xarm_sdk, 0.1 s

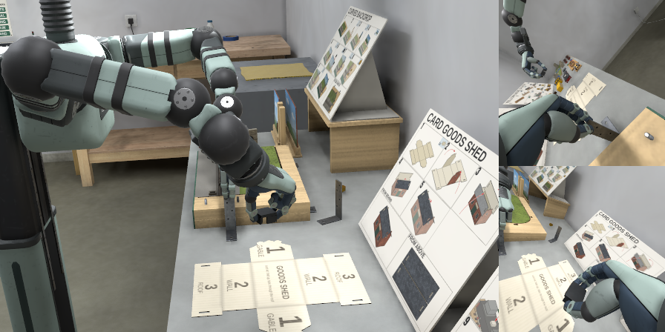R 463 -460 190, -13 28 -95, 91 42 0, 26, tips 13 17 105, 19 55 105, 5 55 105, -9 37 47. L 403 -141 92, 0 -12 -99, -3 99 -12, 0, tips 13 -35 105, 20 -45 105, 5 -46 105, -8 -32 49. Base. Camera 406 -1306 590, 4 94 -35, 100 -6 -5
right.set_servo_cartesian([463.1, -460.4, 190.1, 179.9, -17.9, 114.6])
right.set_gripper_position(270)
right.move_thumb(12.9, 17.2, 104.5)
right.move_index(19.4, 55.5, 105.4)
right.move_middle(4.9, 55.5, 105.5)
right.move_ring(-8.6, 36.6, 46.8)
left.set_servo_cartesian([403.1, -141.4, 92.4, -173.0, -0.1, -178.5])
left.set_gripper_position(0)
left.move_thumb(12.6, -35.0, 104.6)
left.move_index(20.2, -45.3, 105.3)
left.move_middle(5.4, -45.9, 105.0)
left.move_ring(-8.4, -31.5, 49.4)
base.move(0.0, 0.0, 0.0)

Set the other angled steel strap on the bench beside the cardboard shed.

right.set_servo_cartesian([463.3, -460.2, 190.1, 179.9, -17.9, 114.6])
right.set_gripper_position(112)
right.move_thumb(14.1, 26.7, 103.4)
right.move_index(18.9, 50.4, 104.2)
right.move_middle(4.8, 51.5, 104.3)
right.move_ring(-8.6, 36.7, 46.9)
left.set_servo_cartesian([403.8, -142.3, 90.1, -173.0, 0.0, -178.5])
left.set_gripper_position(6)
left.move_thumb(13.7, -46.7, 100.4)
left.move_index(18.4, -39.4, 102.7)
left.move_middle(4.5, -41.0, 103.1)
left.move_ring(-8.4, -31.7, 50.0)
base.move(0.0, 0.2, 0.0)
